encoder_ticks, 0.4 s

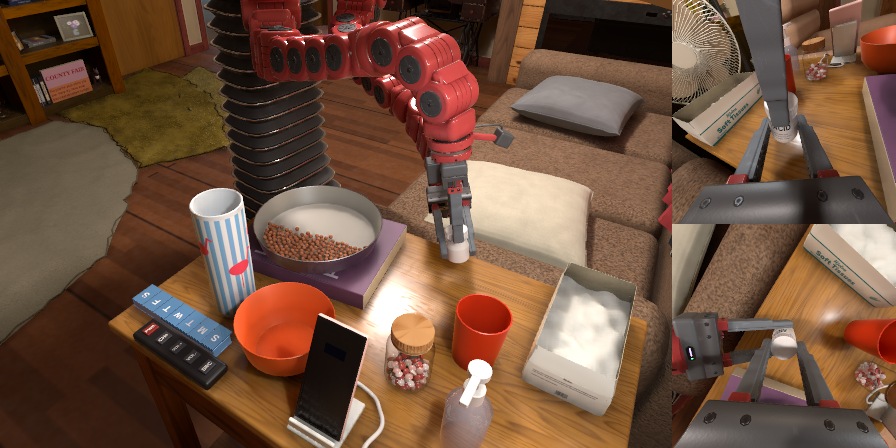R joints 41 33 -16 3 9 -33 137, 743 -329 102, 21 4 -98, 58 -81 9, 37. L joints -69 26 24 -2 88 -9 80, 752 -327 57, 63 -71 -32, -77 -60 -19, 37. Torso joints 435. Camera 1016 -935 581, -54 59 -59, 74 67 -1
2514,2427,1864,2079,2154,1678,3610,37,1265,2346,2320,2025,3055,1942,2955,37,435

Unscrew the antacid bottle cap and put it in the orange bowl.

2511,2427,1867,2079,2155,1677,3016,26,1269,2346,2318,2025,3056,1942,2955,26,435
